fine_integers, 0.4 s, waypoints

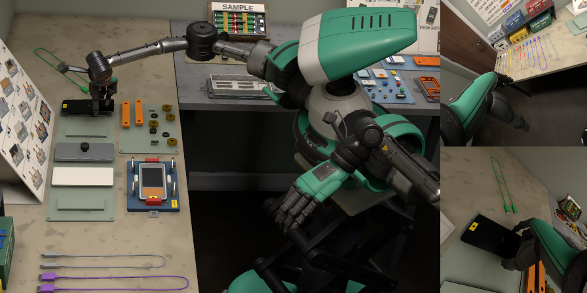R 525 -547 28, 0 1 -100, -47 -88 -1, 45, tips 17 7 125, 22 91 127, 6 44 74, -11 45 114, -21 39 59. L 399 327 258, 0 -1 -100, -100 1 0, 96, tips 15 12 123, 21 -106 124, 4 -106 125, -13 -107 122, -28 -104 102. Base. Camera 1198 1230 1247, -44 -69 -58, -88 47 10
52545,-54665,2847,-30382,7536,73,4485,1666,730,12465,2191,9061,12663,631,4371,7408,-1121,4543,11429,-2073,3930,5925,39883,32720,25761,22056,-22225,138,9600,1509,1199,12309,2108,-10570,12422,399,-10625,12528,-1253,-10686,12156,-2814,-10441,10220,0,0,0

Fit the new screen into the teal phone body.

52617,-52430,8847,-31042,4687,158,2967,1718,1034,12465,2187,8795,12737,633,4393,7370,-1146,4476,11396,-2138,3916,5868,39866,32682,25714,22016,-22267,133,9600,1509,1199,12309,2108,-10570,12422,399,-10625,12528,-1253,-10686,12156,-2814,-10441,10220,2,-14,3
